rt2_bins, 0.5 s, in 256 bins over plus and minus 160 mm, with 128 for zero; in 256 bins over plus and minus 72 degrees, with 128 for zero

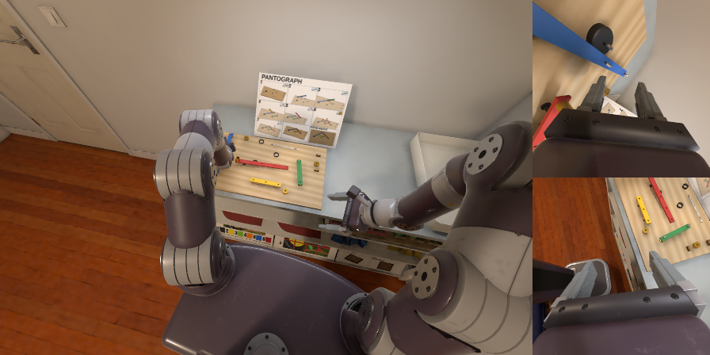R 336 -72 211, 13 67 -73, 99 -4 14, 94. L 578 415 88, 75 36 -56, 36 48 80, 52. Base. Head 19 57. Camera 9 24 842, 51 18 -84, 33 -95 0

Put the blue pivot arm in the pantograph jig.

0 128 128 128 128 128 128 0 113 132 128 170 161 87 113 128 128 128 128 128
